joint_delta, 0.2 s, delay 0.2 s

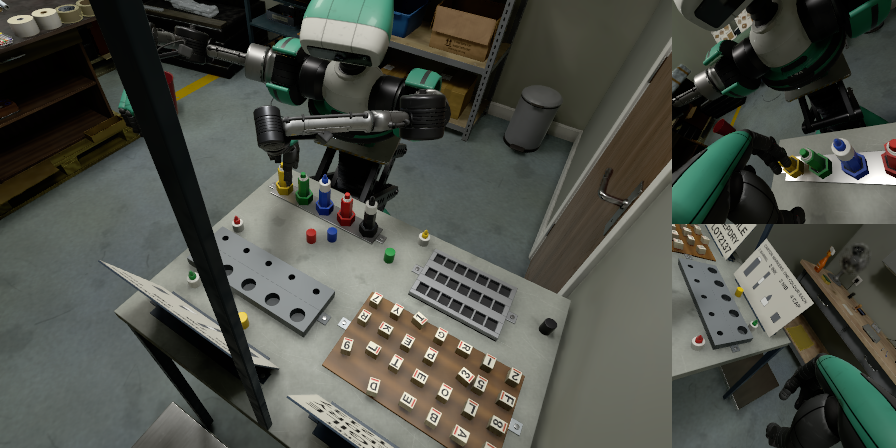R joints 135 71 -90 97 102 -80 4, 549 -309 1062, 0 0 -100, 90 43 0, 17, tips 15 24 124, 15 69 125, 6 43 74, -10 40 66, -22 39 60. L joints 134 15 -106 66 155 -104 -101, 475 11 1019, 0 1 -100, 92 40 0, 46, tips 15 -16 124, 24 -77 125, 6 -77 126, -10 -40 66, -22 -39 60. Torso joints 138. Base. Camera 1084 399 1639, -61 -26 -75, -43 90 3

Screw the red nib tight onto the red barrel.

R504499497498502500499501t500500500i500500500m500500500r500500500l500500500 L384456606411362678785501t500500500i501501500r500500500l501500500 T499 B500500500
